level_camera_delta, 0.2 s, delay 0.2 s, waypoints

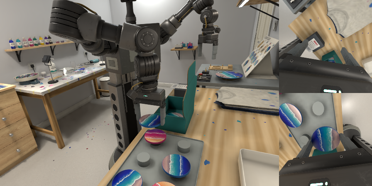R 15 323 534, 0 100 -1, -89 0 45, 88. L 379 179 958, 0 100 0, 31 0 -95, 110. Base. Camera 449, -3 37 93, 100 8 0

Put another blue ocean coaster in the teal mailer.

R527482572501465500492 L500500501500500501500 B500500500
